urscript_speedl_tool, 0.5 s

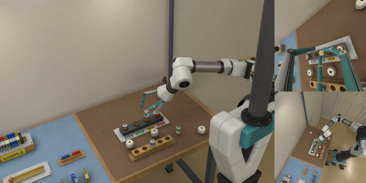R -4 992 1202, -57 79 23, 73 62 -30, 28, tips 0 -27 200, 15 8 202, -15 8 202. Base. Camera 1090, -3 59 81, 100 5 0

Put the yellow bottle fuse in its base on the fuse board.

speedl(in_tool([0.000, 0.017, 0.022, 0.01, 0.03, -0.02]), a=5)
rq_move(236)
set_thumb([0.000, 0.000, 0.000])
set_index([0.000, 0.000, 0.000])
set_middle([0.000, 0.000, 0.000])
set_base([0.000, 0.000, 0.000])
